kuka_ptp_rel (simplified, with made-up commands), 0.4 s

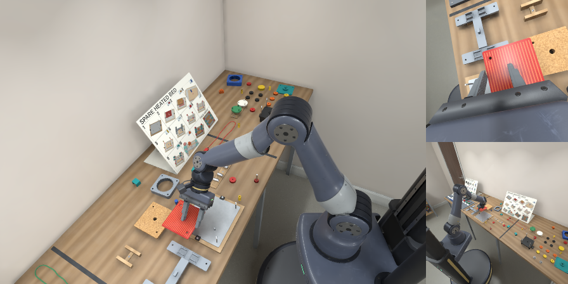R joints 20 41 88 45 54 69, 552 -40 913, 27 51 -82, 89 -46 1, 48. Torso joints 480. Base. Camera 407 430 1753, 7 -71 -70, -100 -4 -6

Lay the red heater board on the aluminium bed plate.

PTP_REL {A1 8.74, A2 -4.75, A3 10.37, A4 0.12, A5 0.53, A6 -10.44}
GRIP(45.3)
